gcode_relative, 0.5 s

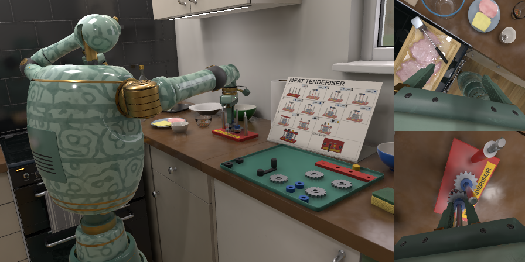R 646 -170 70, -1 0 -100, -96 -28 0, 25. L 336 330 284, 29 0 -96, 0 -100 0, 110. Base. Camera -594 -989 446, 74 61 -27, 62 -78 -6

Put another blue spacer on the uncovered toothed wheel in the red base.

T1 G91 G1 X-0.1 Y0.0 Z-2.0 A0.0 B0.0 C0.0 S40.0
